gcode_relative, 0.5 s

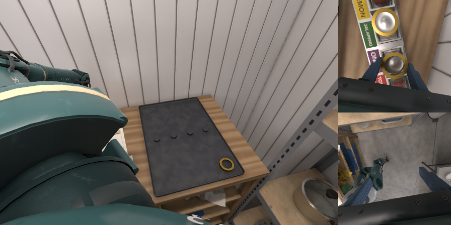R 113 -427 437, 0 0 -100, -34 -94 0, 110. L 124 755 106, -23 12 -97, 48 88 -1, 57. Base. Head 50 42. Camera 83 64 634, 48 57 -67, 77 -64 0

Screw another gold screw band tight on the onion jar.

T2 G91 G1 X-0.7 Y-0.4 Z-4.9 A0.0 B0.0 C0.0 S45.9
